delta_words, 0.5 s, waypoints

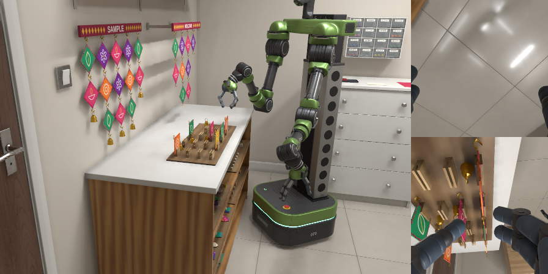R 130 490 2005, -13 85 -51, 97 0 -23, 30, tips 0 -24 146, 12 23 146, -12 23 147. L 431 790 1492, 0 100 0, 93 0 37, 126, tips 0 75 145, 12 -74 147, -12 -74 147. Base. Camera 1423, 0 32 95, 100 -1 0

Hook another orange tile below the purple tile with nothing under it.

R right 3 down 24 near 7 tipaway 2 tipright 1 close 1t500500500i500500500m500500500 L right 0 tipaway 0 B500500500
